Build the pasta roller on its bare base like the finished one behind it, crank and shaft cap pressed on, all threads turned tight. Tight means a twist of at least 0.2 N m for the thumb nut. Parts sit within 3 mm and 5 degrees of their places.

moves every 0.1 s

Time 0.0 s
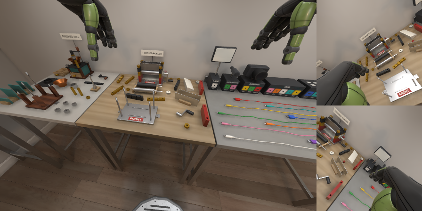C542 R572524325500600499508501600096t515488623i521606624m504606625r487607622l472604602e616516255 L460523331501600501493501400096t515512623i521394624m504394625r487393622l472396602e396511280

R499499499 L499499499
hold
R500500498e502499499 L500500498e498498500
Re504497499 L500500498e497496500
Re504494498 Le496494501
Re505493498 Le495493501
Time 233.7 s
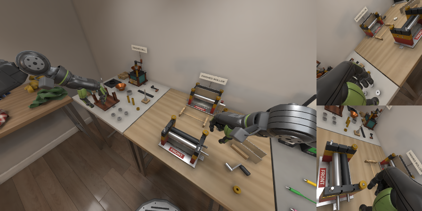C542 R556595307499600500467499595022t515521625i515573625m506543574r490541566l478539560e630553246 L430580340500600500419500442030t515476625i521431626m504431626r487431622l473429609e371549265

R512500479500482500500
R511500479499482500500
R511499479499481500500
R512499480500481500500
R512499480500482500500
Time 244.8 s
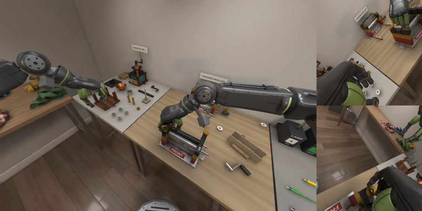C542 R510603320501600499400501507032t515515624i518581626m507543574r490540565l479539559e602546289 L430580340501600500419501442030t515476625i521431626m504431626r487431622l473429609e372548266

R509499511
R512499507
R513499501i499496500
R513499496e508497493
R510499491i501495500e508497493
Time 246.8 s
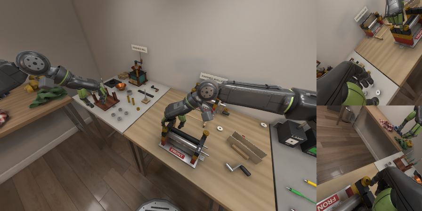C542 R515604324500600500400500508034t515515624i513585625m507543574r490540565l479539559e604546287 L430580339500600500419500442030t515476625i521431626m504431626r487431622l473429609e371548265

R508499488i502493500
R505499483i503492500
R499500481
R493500482
R489500488i501504500
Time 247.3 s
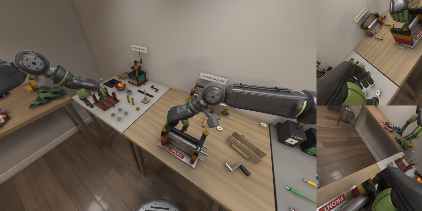C542 R516603318500600500400500508028t515515624i515572625m507543574r490540565l479539559e607546285 L430580339500600500419500442030t515476625i521431626m504431626r487431622l473429609e370549265

R486500496i501506500
R487500503i500507500
R489499508i499509500
R493499511i498509500
R498499515i498508500
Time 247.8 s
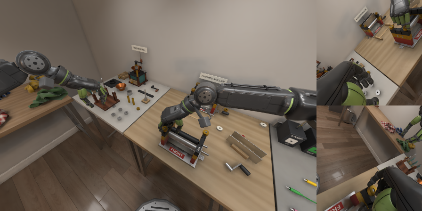C542 R510604319500600499400501507032t515515624i517581625m507543574r490540565l479539559e602546289 L430580340500600500419501442030t515476625i521431626m504431626r487431622l473429609e371548266

R505499514i498502500
R509499510i498499500
R512499504
R513499499i499496501
R511499494i500495501e507498494
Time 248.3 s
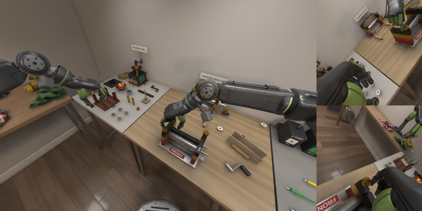C542 R514604324500600500400500508035t515515624i513586625m507543574r490540565l479539559e604547288 L430580339500600500419500442030t515476625i521431626m504431626r487431622l473429609e371548265

R510499490i501492501
R506500486i503490500
R501500481i503490500
R495501478i503493500
R490500482
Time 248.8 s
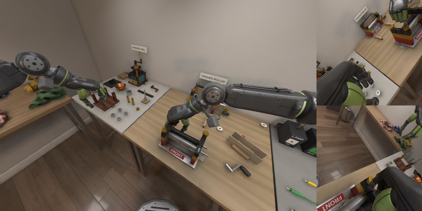C542 R516604318500600500400500509028t515515624i515571625m507543574r490540565l479539559e607546284 L430580339500600500419500442030t515476625i521431626m504431626r487431622l473429609e370549264

R487500491i502505501
R486500500i501506500
R489501507i500506500
R492500511i499507500
R498499513i499508500
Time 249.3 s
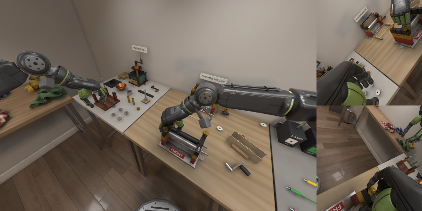C542 R511604319500600499400500507031t515515624i518578626m507543574r490540565l479539559e603546289 L430580340500600500419500442030t515476625i521431626m504431626r487431622l473429609e371549266

R503499515i498504500
R508499512i498500500
R512499507i498497500e505499496
R513499501i498496500
R513499496i499493500
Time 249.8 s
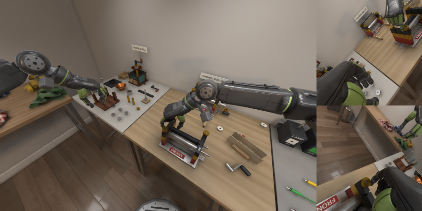C542 R514604324500600500400500508034t515515624i514585625m507543574r490540565l479539559e604547288 L430580339500600500419500442030t515476625i521431626m504431626r487431622l473429609e371548265

R510499490i500493500
R508499486i502492500
R503499482i503491500
R497500479i503493500
R491500483
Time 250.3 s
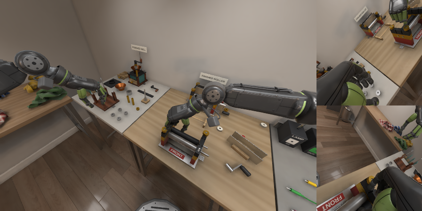C542 R516603319500600500400500509028t515515624i515572625m507543574r490540565l479539559e607546284 L430580339500600500419500442030t515476625i521431626m504431626r487431622l473429609e370548264

R487500490i501504501
R486500499i500506501
R488500505i500506500
R492500510i499509500e490498508
R496499512i498509500
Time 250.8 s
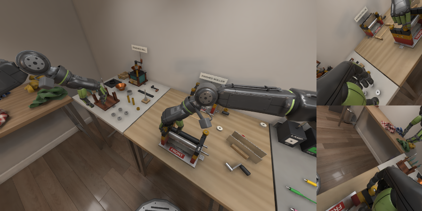C542 R511604318500600499400501507030t515515624i518576625m507543574r490540565l479539559e603546289 L430580340500600500419500442030t515476625i521431626m504431626r487431622l473429609e371548266

R499499510i498506500
Ri497501500
Ri498499500
Ri499498500
Ri500497500
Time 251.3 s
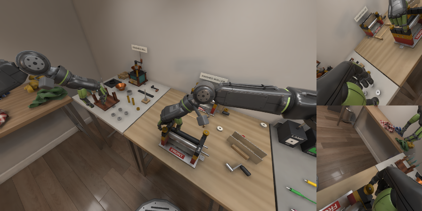C542 R510604321500600499400500507034t515515624i514583625m507543574r490540565l479539559e602546289 L430580339500600500419500442030t515476625i521431626m504431626r487431622l473429609e371548265

Ri500496500
R502499500i501495500
R504499502i501495500
R505499503i501495500
R506499503i501493500
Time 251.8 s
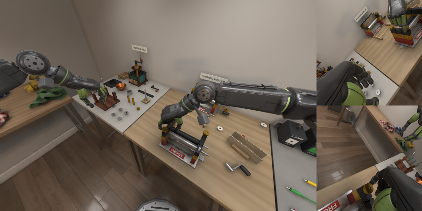C542 R511604321500600499400500507034t515515624i515584625m507543574r490540565l479539559e602546289 L430580340500600500419501442030t515476625i521431626m504431626r487431622l473429609e371548265

R507499504i500492500
R507500504i500491499
R508500503i501489499
R508499500i501489499
R508499497i502489499
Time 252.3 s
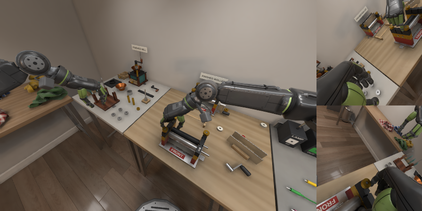C542 R514604324500600500400500508033t515515624i514582625m507543574r490540565l479539559e604547288 L430580339500600500419500442030t515476625i521431626m504431626r487431622l473429609e371548265

R508499495i502489500
R507499493
R505500491i503493500
R502500491
R501500491i502501500
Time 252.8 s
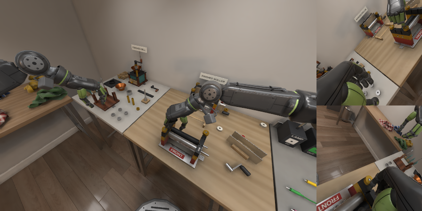C542 R516604322500600500400500508027t515515624i515570624m507543574r490540565l479539559e605547286 L430580339500600500419500442030t515476625i521431626m504431626r487431622l473429609e371548265

R500500491i501505501
R499500491i501507501
R498500492i501510501
R497500492i500512501
R496500493i500513501
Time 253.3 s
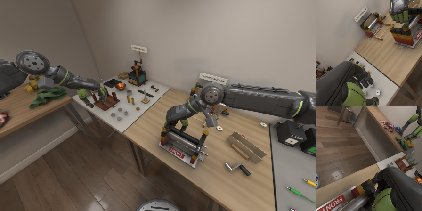C542 R516604319500600500400500508027t515515624i517570625m507543574r490540565l479539559e606547285 L430580340500600500419500442030t515476625i521431626m504431626r487431622l473429609e371548265

R495500494i499514501
R493500496i499515501
R492500498i498516500
R492500501i497516500e494497505
R493500504e494497505
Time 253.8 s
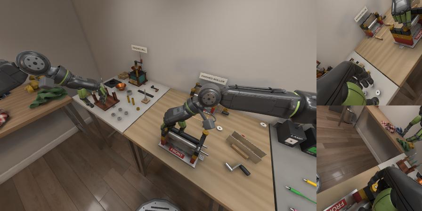C542 R513604317500600499400500507033t515515624i517584625m507543574r490540565l479539559e605547287 L430580340500600500419500442030t515476625i521431626m504431626r487431622l473429609e371549266

R495499505i497506500e495498504
R498499505i498500500e496499503
R500498504i500493500
R500498503i501491500
R500499504i501490500
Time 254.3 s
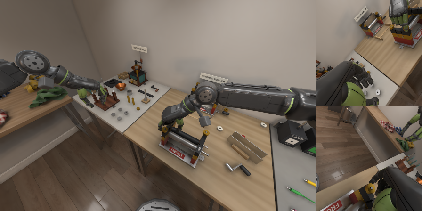C542 R511604320500600499400500507035t515515624i515587625m507543574r490540565l479539559e603546288 L430580340500600500419500442030t515476625i521431626m504431626r487431622l473429609e371548265

R502499505i501489500
R504499506i500489499
R505499506i500489499
R506499504i500488499
R508499502i501488499
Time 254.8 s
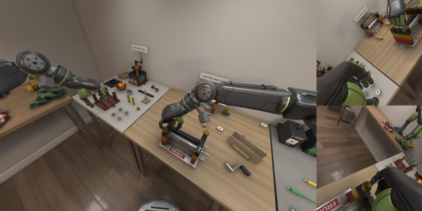C542 R512604323500600499400500507034t515515624i514584625m507543574r490540565l479539559e603547289 L430580340500600500419500442030t515476625i521431626m504431626r487431622l473429609e372548265

R509499501i501487499
R508499499
R507499496i502487499
R507499493i502490500
R506499491i503492500
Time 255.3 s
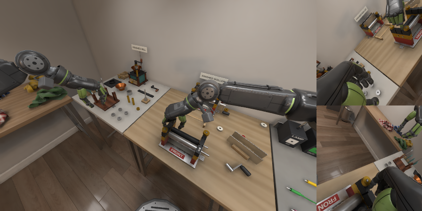C542 R515604323500600500400500508030t515515624i514576625m507543574r490540565l479539559e605547287 L430580339500600500419500442030t515476625i521431626m504431626r487431622l473429609e371548264

R504499490i503494500
R502500489i502499500
R501501491i501504501
R500501492i501507501
R499500493i500509501
